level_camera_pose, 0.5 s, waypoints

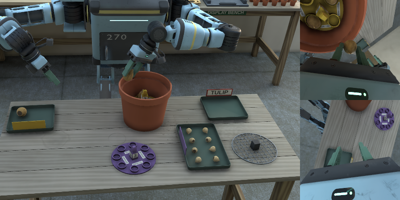R -341 799 1243, 52 85 8, 54 -25 -80, 53. L -43 783 1294, -50 85 -15, -61 -47 -64, 39. Base. Camera 1780, 3 58 82, 100 -5 0
R415700561552585508554475420053 L489696573450585485439453436039 B500500500

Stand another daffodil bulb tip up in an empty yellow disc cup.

R381731567509600502595492469053 L513702576496600497485496401035
